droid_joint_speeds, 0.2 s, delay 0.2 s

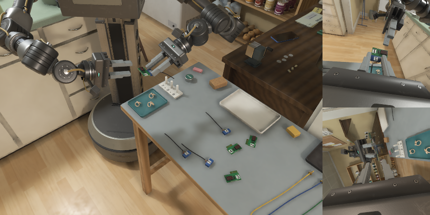R joints 71 -2 -66 62 -62 37 -53, 479 191 1023, -48 84 -25, 12 -22 -97, 32. L joints 9 55 9 132 -63 2 -104, 457 274 1008, 53 -74 -42, -81 -59 2, 30. Torso joints 720. Camera 1165 385 1572, -68 -8 -73, -10 99 -1

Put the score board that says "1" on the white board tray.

[-0.01, 0.00, 0.01, 0.02, 0.00, -0.02, 0.01, 0.71, -0.30, 0.05, 0.29, -0.19, 0.01, -0.34, 0.20, 1.00, 0.000]
